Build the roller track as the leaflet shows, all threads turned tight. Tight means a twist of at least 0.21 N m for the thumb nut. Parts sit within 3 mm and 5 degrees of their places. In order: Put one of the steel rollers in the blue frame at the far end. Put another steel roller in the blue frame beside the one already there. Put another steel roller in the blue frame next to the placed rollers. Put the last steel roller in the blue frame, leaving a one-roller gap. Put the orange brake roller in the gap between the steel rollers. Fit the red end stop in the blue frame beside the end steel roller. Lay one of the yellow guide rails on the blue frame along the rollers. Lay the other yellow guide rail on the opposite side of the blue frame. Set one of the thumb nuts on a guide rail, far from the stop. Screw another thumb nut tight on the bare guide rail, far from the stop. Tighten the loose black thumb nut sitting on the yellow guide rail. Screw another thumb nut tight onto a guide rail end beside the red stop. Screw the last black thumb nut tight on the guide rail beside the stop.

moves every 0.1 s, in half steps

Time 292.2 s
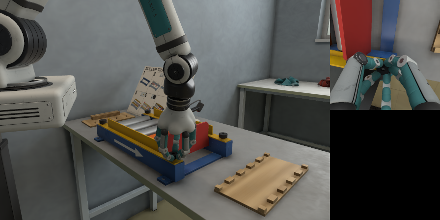C514 R506572409494598519483518403019t500480643i515491645m513506644r494516645l478503647e464420394

hold
hold
R497498501500500500500
hold
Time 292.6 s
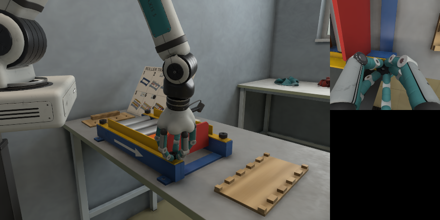C514 R507572409495598519482518403019t500480643i515491645m513506644r493516645l478502647e464420394

hold
hold
R498498499500500500500
hold
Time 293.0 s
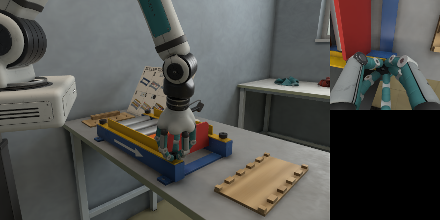C514 R507572409495598519484518403018t500480643i515492645m513507644r493515645l478502647e464420394

hold
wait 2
R498498499500500500500
hold
hold
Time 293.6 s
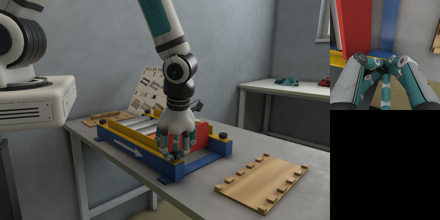C514 R507572409495598519486518403018t500480643i515492645m512507644r492515645l477502647e464420394

hold
R493498503501510503500t500507497i488512491m484497493r504482490l524491489
R490500505500514504500t500501500i498503499m497500499r500497499l504498499
R490500505500512504500t500499500i501500500m500501500r499500500l499500500
